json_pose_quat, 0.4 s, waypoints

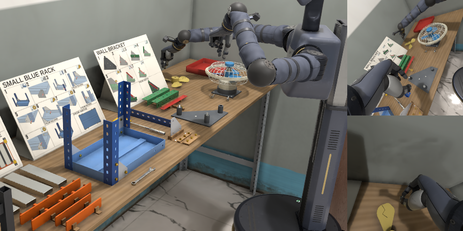R 702 -471 871, 16 7 -98, 61 -79 4, 0, tips 15 38 124, 16 56 125, 7 44 67, -10 41 60, -21 41 54. L 410 121 1123, 0 0 -100, -50 87 0, 8, tips 15 -30 124, 15 -64 126, 6 -44 74, -10 -40 66, -22 -39 60. Base. Camera 464 2002 1638, 6 -92 -39, -99 -9 5
{"right": {"position": [0.702, -0.471, 0.871], "rotation": [0.009, -0.943, -0.321, -0.088], "gripper": 0.000, "thumb": [0.015, 0.038, 0.124], "index": [0.016, 0.056, 0.125], "middle": [0.007, 0.044, 0.067], "ring": [-0.010, 0.041, 0.060], "little": [-0.021, 0.041, 0.054]}, "left": {"position": [0.410, 0.121, 1.123], "rotation": [0.001, 0.260, -0.966, 0.000], "gripper": 0.008, "thumb": [0.015, -0.030, 0.124], "index": [0.015, -0.064, 0.126], "middle": [0.006, -0.044, 0.074], "ring": [-0.010, -0.040, 0.066], "little": [-0.022, -0.039, 0.060]}, "base": [0.000, 0.000, 0.000]}

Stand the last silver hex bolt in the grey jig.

{"right": {"position": [0.634, -0.373, 0.891], "rotation": [0.030, -0.843, -0.530, -0.083], "thumb": [0.016, 0.043, 0.122], "index": [0.017, 0.051, 0.123], "little": [-0.021, 0.041, 0.053]}, "left": {"gripper": 0.009, "thumb": [0.015, -0.031, 0.124]}}
